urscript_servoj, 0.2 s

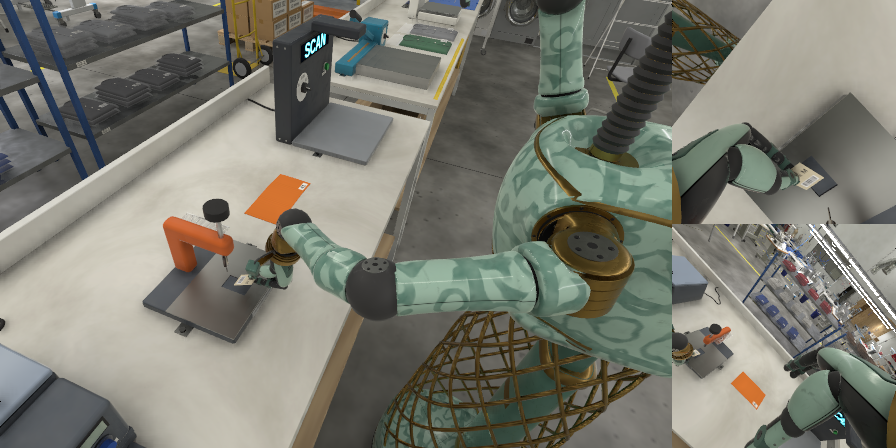R joints 157 9 85 48 112 110 -139, 345 -75 549, 0 0 -100, 100 0 0, 81, tips 13 -10 103, 18 89 104, 3 90 105. L joints 80 27 79 69 78 55 54, 537 147 65, 82 -1 -57, 57 17 81, 0, tips 13 -35 105, 14 -44 105, 5 -37 58. Torso joints 776. Camera 257 555 659, 22 -71 -67, -93 -36 8
servoj([2.7449, 0.1632, 1.4911, 0.8310, 1.9585, 1.9214, -2.4264]) # right
rq_move(0) # right
set_thumb([0.013, -0.010, 0.103]) # right
set_index([0.018, 0.089, 0.104]) # right
set_middle([0.003, 0.090, 0.105]) # right
servoj([1.4018, 0.4798, 1.3776, 1.2024, 1.3580, 0.9535, 0.9348]) # left
rq_move(255) # left
set_thumb([0.013, -0.035, 0.105]) # left
set_index([0.014, -0.044, 0.105]) # left
set_middle([0.005, -0.037, 0.058]) # left
set_torso([0.776])

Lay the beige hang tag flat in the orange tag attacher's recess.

servoj([2.7464, 0.1639, 1.4920, 0.8318, 1.9595, 1.9230, -2.4252]) # right
servoj([1.3856, 0.4188, 1.3883, 1.0661, 1.3956, 0.9468, 0.8571]) # left
set_thumb([0.013, -0.040, 0.103]) # left
set_index([0.015, -0.039, 0.104]) # left
